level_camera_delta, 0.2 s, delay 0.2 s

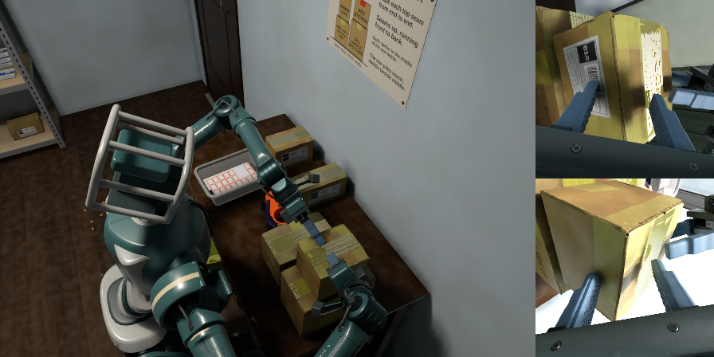R 160 859 503, -9 57 82, -56 -71 43, 59. L 118 863 594, 58 57 -58, -1 -70 -71, 58. Base. Camera 1895, -1 73 68, 100 2 0

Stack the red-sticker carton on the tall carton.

R498513503501498501499 L501511495498501499499 B500500500
